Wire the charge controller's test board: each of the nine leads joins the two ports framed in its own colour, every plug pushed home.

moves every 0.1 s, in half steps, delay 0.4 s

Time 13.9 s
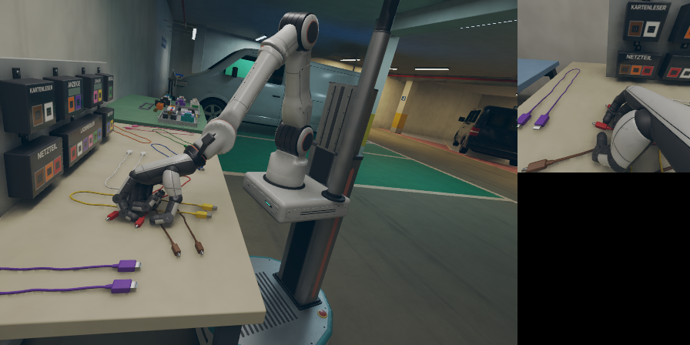C518 R448595390502585447400500496010t525544654i525589656m509561605r486557594l470556584e522463480

Rt499503500i500495500
Rt499503500i501495500
Rt499503500
Rt499503500i501495500
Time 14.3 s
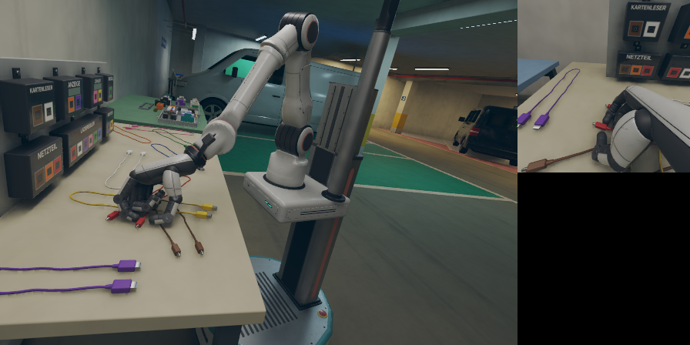C518 R448595390502585447400500496006t525545654i525585656m509561605r486557594l470556584e522463480

Rt498504500i500495500
Ri500495500
Rt499504499i500496498r500500499
Rt500512495i502489494m500500496r500500496l500500497
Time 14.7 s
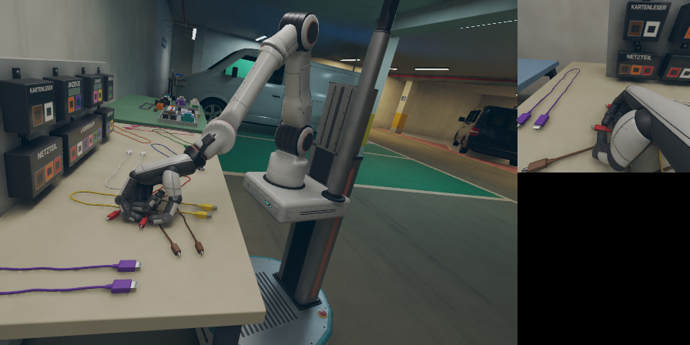C518 R448595390502585447400500496002t526548654i526581656m509561605r486557594l470556584e522463480

Rt501519491i504483489m500500495l501501496
Rt501519491i504482489r500500496
Rm500500495r500500496l501501496
Rt501519491m500500496r500500496
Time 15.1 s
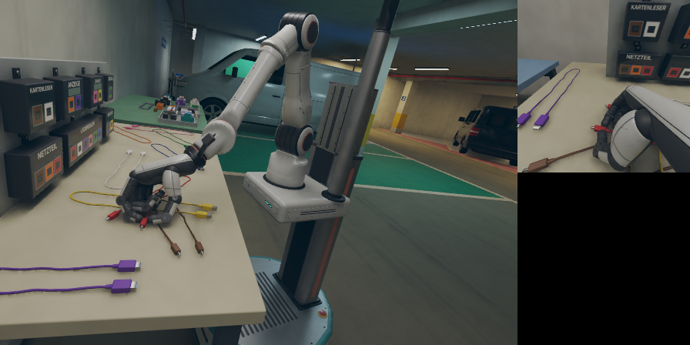C518 R448595390502585447400500496000t526549654i526578656m509561604r486557593l470556584e522463479

Rm500500496r500500496l500501497
Rm500500496r500501496l500501497
hold
Rm500500496r500501496l500501497
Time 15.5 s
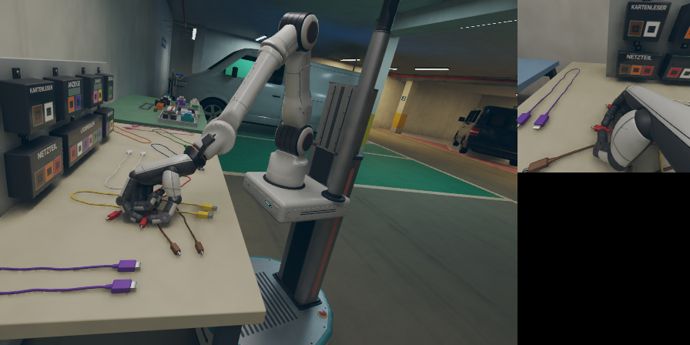C518 R448595390502585447400500496000t526550654i526578656m509561598r486557589l470557579e522463479

Rm500501496r500501496l500501497
hold
Rm500502498r499501497l500501498
R501504501
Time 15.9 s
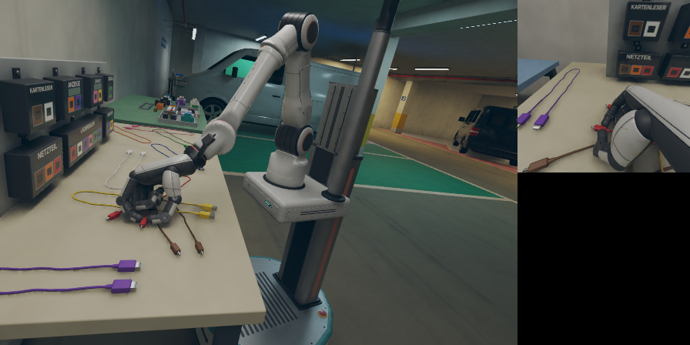C518 R448595389502585447400500496000t526550654i526578656m510562593r486558584l470558575e522463479

R500496503m500501499r499502499
R499484501
R500470500t501518492i504482490r500502499
R500460500499500499500t501514494i503486493m500501499l500500499
R495460506494504492500t500510496i502490495m500501498r500502498
